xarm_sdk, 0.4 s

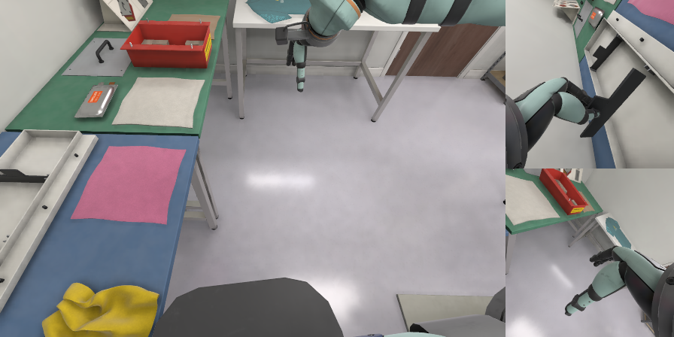R 556 -152 294, 0 0 -100, 100 0 0, 81, tips 13 -10 103, 18 89 104, 3 89 105. L 285 656 144, -6 26 -97, -98 -20 1, 0, tips 12 -33 104, 18 -44 106, 3 -45 105. Base. Camera 113 -7 576, 57 -7 -82, -11 -99 1
right.set_servo_cartesian([555.5, -152.4, 293.6, -179.8, 0.2, 89.9])
right.set_gripper_position(850)
right.move_thumb(12.6, -10.3, 103.3)
right.move_index(17.8, 89.0, 104.3)
right.move_middle(3.4, 89.5, 105.3)
left.set_servo_cartesian([285.2, 655.7, 144.3, 179.7, 15.2, -78.8])
left.set_gripper_position(0)
left.move_thumb(12.4, -33.0, 104.2)
left.move_index(17.6, -44.0, 105.7)
left.move_middle(2.6, -45.3, 104.7)
base.move(0.0, 0.0, 0.0)

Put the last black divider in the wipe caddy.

right.set_servo_cartesian([555.5, -152.4, 293.8, -179.9, 0.1, 89.9])
left.set_servo_cartesian([346.5, 641.3, 116.0, 180.0, 15.0, -96.4])
left.move_thumb(16.5, -60.8, 89.5)
left.move_index(15.7, -22.2, 93.9)
left.move_middle(4.3, -36.7, 99.9)
base.move(-0.1, 0.1, 0.0)
